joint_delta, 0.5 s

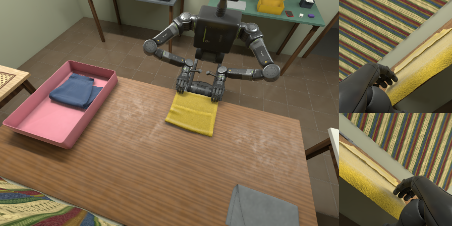R joints 78 40 -117 130 -27 -96 108, 468 -118 -6, 67 0 -74, 74 5 67, 63, tips 15 7 125, 21 86 125, 4 86 125, -12 86 121, -26 81 111. L joints 81 37 -120 129 -25 -97 110, 470 106 -5, 67 -1 -74, -74 6 -67, 63, tips 15 -8 124, 21 -86 125, 4 -86 125, -13 -86 122, -28 -89 109. Torso joints 186. Base. Camera 1263 17 870, -55 -16 -82, -30 95 2

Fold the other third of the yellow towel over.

R511501515472520536503499t500500500i500500500m500500500r500500500l499504499 L512505518477520535498499t500500500i500500500m500500500r500500500l500500500 B500500500
